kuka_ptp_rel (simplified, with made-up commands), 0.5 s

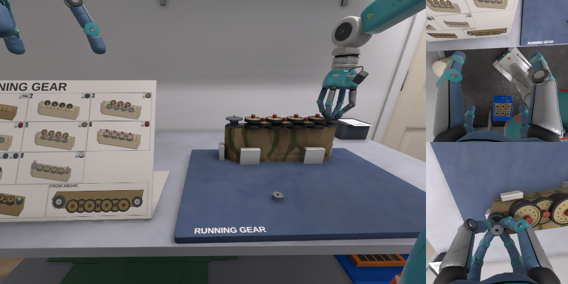R joints 22 116 -52 86 -59 65 166, 286 -687 965, 0 0 -100, 99 -11 0, 16, tips 0 -15 123, 14 0 123, 0 15 123, -15 0 123. L joints 110 19 -71 75 -73 96 -10, 416 -52 1112, 0 0 -100, 0 -100 0, 126, tips 0 73 123, 73 0 123, 0 -73 123, -73 0 123. Torso joints 446. Base. Head -43 21. Camera 145 -64 1078, 68 -64 -36, -68 -73 0

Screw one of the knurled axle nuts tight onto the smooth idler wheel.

R: PTP_REL {A1 0.61, A2 -0.12, A3 -0.69, A4 -0.14, A5 0.01, A6 -0.30, A7 -26.74}
R: GRIP(24.3)
R: SET_thumb({thumb_x 0.0, thumb_y -6.8, thumb_z 0.6})
R: SET_index({index_x 9.5, index_y 0.0, index_z 1.5})
R: SET_middle({middle_x 0.0, middle_y 7.6, middle_z 1.2})
R: SET_ring({ring_x -8.6, ring_y 0.0, ring_z 1.3})
L: PTP_REL {A1 0.02, A2 -0.10, A3 -0.02, A4 -0.17, A5 -0.01, A6 0.02, A7 -0.07}
